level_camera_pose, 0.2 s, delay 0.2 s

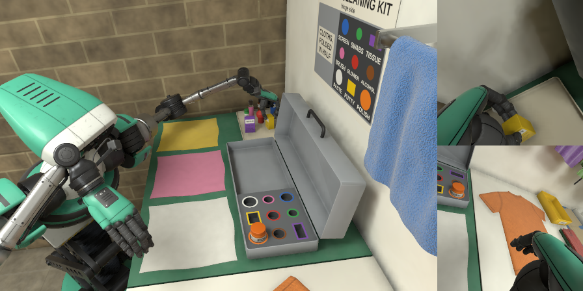R -256 534 475, 0 100 0, 82 0 -57, 96, tips 15 -12 123, 21 106 124, 4 106 125, -13 107 122, -28 104 102. L 161 644 1183, 1 100 0, -96 1 -27, 22, tips 15 -29 124, 23 -65 126, 6 -65 125, -10 -41 62, -21 -39 56. Base. Camera 707, -5 55 84, 100 10 0
R436634369500600500582500443096t500500500i500500500m500500500r500500500l500500500 L540661546501600500404501473022t500500500i500500500m500500500r500500500l500500500 B500500500

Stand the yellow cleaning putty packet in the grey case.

L540660546501600500404501473007t501489497i499506499m500507498r500499495l500499497
